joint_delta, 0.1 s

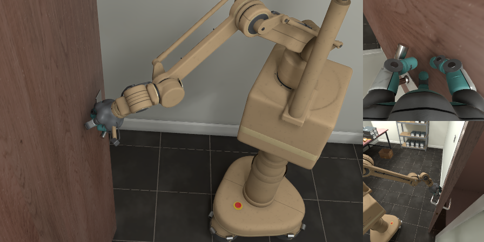R joints -54 57 127 -31 59 50, 570 578 1124, 66 15 -73, 72 16 68, 30, tips 0 -25 119, 22 13 120, -22 13 120. Torso joints 290. Camera -27 1344 2272, 23 -61 -76, -90 -43 7

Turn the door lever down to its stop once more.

R504540542503499496502t500499500i500500500m500500500
